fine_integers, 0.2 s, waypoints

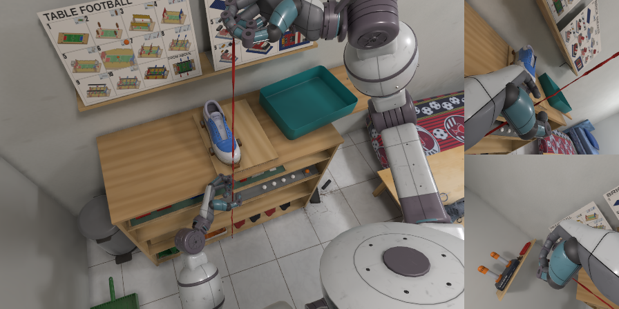R 602 109 1514, -18 97 -17, 98 18 0, 0, tips 24 50 133, 29 64 135, 9 56 78. L 610 74 865, 0 -100 -4, -100 0 0, 21, tips 24 -29 133, 25 -87 135, 9 -54 93. Base. Camera 176 271 1826, 51 -20 -84, -37 -93 0
60184,10931,151446,-11867,-14310,-10006,0,2370,4991,13289,2911,6389,13499,871,5592,7846,61017,7428,86485,12385,-12379,11884,2103,2430,-2915,13318,2527,-8701,13529,864,-5414,9301,0,0,0

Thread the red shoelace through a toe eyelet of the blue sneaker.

60186,10935,151445,-11868,-14310,-10005,35,2523,5931,12806,2989,5531,13011,873,5568,7862,60972,8368,86481,12391,-12380,11884,1761,2430,-3265,13318,2577,-8351,13530,854,-5415,9338,-12,-1,-2
